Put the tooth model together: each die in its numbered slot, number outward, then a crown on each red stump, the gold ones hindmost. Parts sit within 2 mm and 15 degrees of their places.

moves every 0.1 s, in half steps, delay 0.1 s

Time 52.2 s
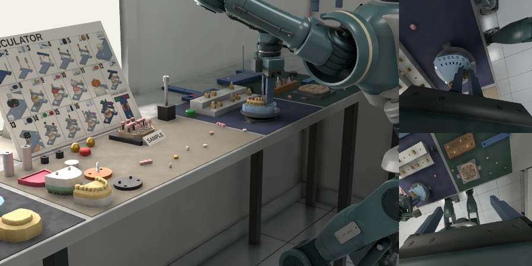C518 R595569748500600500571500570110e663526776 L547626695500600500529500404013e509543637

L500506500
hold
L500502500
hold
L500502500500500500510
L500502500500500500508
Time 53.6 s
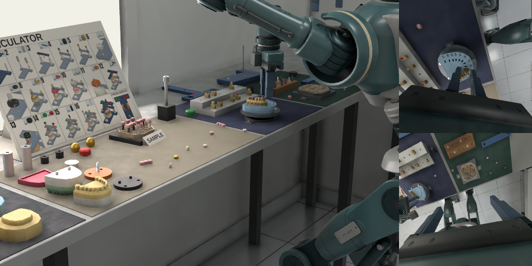C518 R595569748500600500571500570110e663526776 L546620696500600500532500405021e509542635

L444494541500468500500
L436504544498464500500
L436504544500464502500
L437504546500464502500
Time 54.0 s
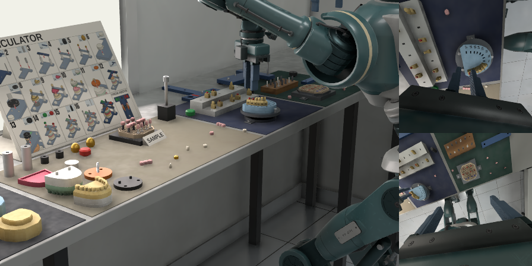C518 R595569748500600500571500570110e663526776 L534618704500600499552499415021e510541637

L437504546502464502500e501502528
L440504545502464502500e501502530
L442506543502466502500e501506530
L453524534500474500500e497514530
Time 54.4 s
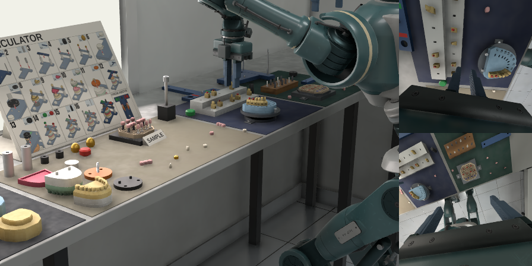C518 R595568748500600500571500570110e663526776 L521619714499600499573500431021e509542642

L468540523500482500500
L483550512
L493552505e489532511
L500546500e486536505
